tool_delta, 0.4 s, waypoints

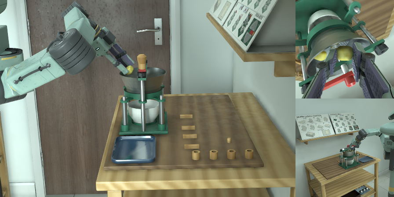R -90 364 1608, 63 76 18, 25 -41 88, 28. Base. Camera 589, -1 29 96, 100 3 0

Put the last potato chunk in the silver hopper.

R500500522501501500506 B500500500
